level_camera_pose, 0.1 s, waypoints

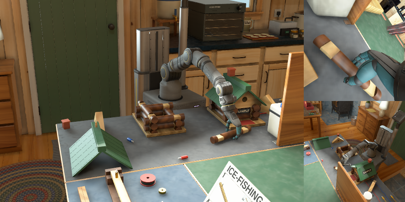R 381 752 1554, -13 97 21, 52 24 -82, 47, tips 12 9 104, 17 69 106, 3 69 105. Base. Camera 1573, 0 35 94, 100 0 0
R595688638487597521552524418047t500500500i500500500m500500500 B500500500

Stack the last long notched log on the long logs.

R595688638487597520551524418036t500506500i500495500m500494500 B500501500
